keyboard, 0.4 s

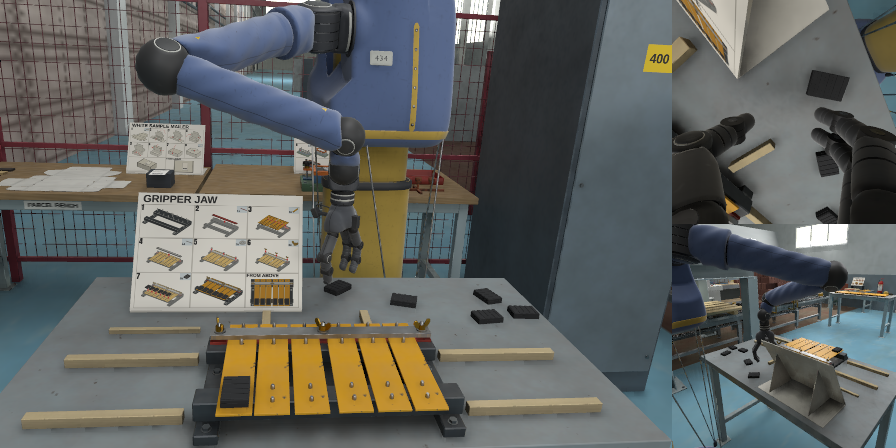R 31 509 1241, 0 100 0, 52 0 85, 77, tips 0 -51 176, 15 49 178, -15 49 178. Base. Camera 607, 1 30 95, 100 -5 0

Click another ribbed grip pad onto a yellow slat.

> d2 f36 w74 k1 e6
